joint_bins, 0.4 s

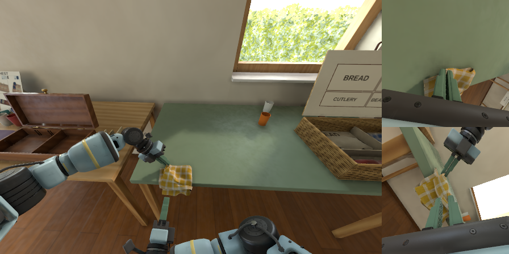R joints 66 -8 -114 87 -44 -111 -159, 382 107 16, 100 0 -1, 1 -14 99, 13. L joints 86 39 -72 85 95 -64 -144, 549 137 26, 0 -56 -83, 0 -83 56, 2. Torso joints 420. Base. Head 3 39. Camera 192 4 540, 78 4 -63, 5 -100 0

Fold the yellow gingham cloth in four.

128 128 130 130 129 128 129 29 128 128 128 128 128 128 128 10 128 128 128 128 128 128
